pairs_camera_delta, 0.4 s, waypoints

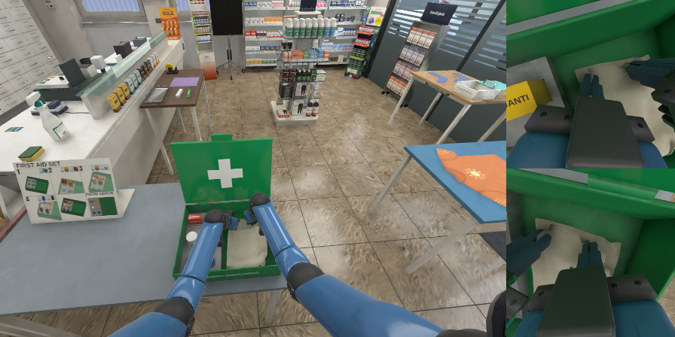R -1 249 952, -12 54 83, 90 -30 32, 3. L -90 251 950, 22 29 93, 92 26 -30, 3. Base. Camera 1648, 0 -73 -68

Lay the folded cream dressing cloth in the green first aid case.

R: position x=+13 y=+2 z=+8 rotation rx=+0.0 ry=+0.3 rz=-0.4 grip=+33 | L: position x=-4 y=+0 z=+6 rotation rx=-1.4 ry=-1.1 rz=+1.2 grip=+27 | base forward=+0 left=+0 turn_left=+0.0
